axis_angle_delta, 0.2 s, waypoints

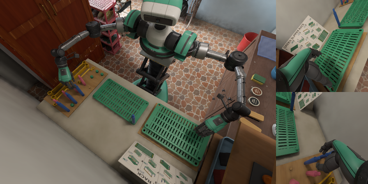R 634 -325 1012, 1 0 -100, 71 70 1, 39, tips 15 20 125, 24 74 126, 6 74 125, -10 40 66, -21 39 59. L 418 541 1015, 0 0 -100, -87 50 0, 96, tips 15 12 123, 21 -106 124, 4 -106 125, -13 -107 122, -28 -104 102. Base. Camera 796 309 1820, -39 -25 -89, -55 84 1

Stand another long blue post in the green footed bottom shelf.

right position: 0.1 0.1 -2.9; gripper: 3.4; thumb: 0.1 0.5 0.0; index: 0.0 -0.4 -0.1; middle: 0.0 -0.1 0.0; ring: 0.0 0.0 0.0; little: 0.0 0.0 0.0
left position: 0.0 0.0 0.0
base: 0.0 0.0 0.0
